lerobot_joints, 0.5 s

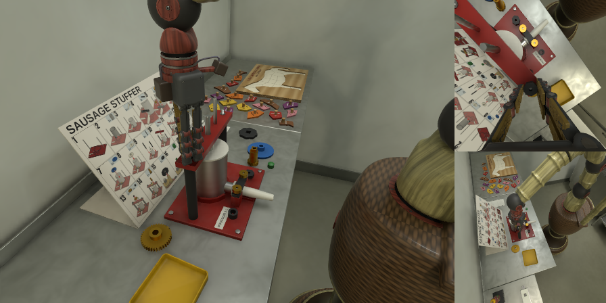R joints -29 7 28 91 0 54 -38, 517 271 227, 0 -1 -100, -92 39 0, 30. Torso joints 261. Camera 185 618 560, 45 -68 -58, -83 -56 2
{"j1.pos": -29.2, "j2.pos": 7.1, "j3.pos": 27.6, "j4.pos": 90.7, "j5.pos": -0.4, "j6.pos": 54.5, "j7.pos": -37.6, "grip.pos": 23, "t1.pos": 261.0}

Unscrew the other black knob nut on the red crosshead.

{"j1.pos": -28.9, "j2.pos": 7.1, "j3.pos": 27.6, "j4.pos": 90.8, "j5.pos": 0.2, "j6.pos": 54.8, "j7.pos": -103.9, "grip.pos": 16, "t1.pos": 261.0}
